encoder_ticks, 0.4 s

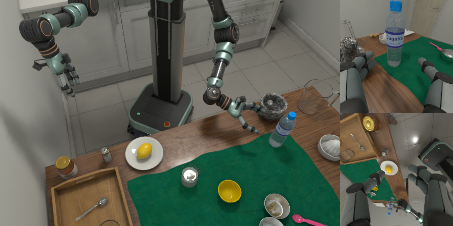R joints 65 -16 45 8 -106 163, 669 -21 1094, 2 26 -97, -83 -54 -17, 50, tips 0 -34 146, 12 33 147, -12 33 147. L joints -9 29 80 -47 -81 -164, 350 661 874, 0 97 -26, 100 0 0, 96, tips 0 57 145, 12 -56 147, -12 -56 147. Torso joints 789. Camera 1119 576 1800, -55 -25 -79, -42 91 1
2790,1868,2562,2139,844,3899,50,0,-34,146,12,33,147,-12,33,147,1950,2376,2954,1511,1129,184,96,0,57,145,12,-56,147,-12,-56,147,789

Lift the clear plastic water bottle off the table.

2790,1867,2561,2139,844,3899,50,0,-34,145,12,33,147,-12,33,147,1959,2404,2899,1532,1169,211,90,0,54,145,12,-55,147,-12,-55,147,789
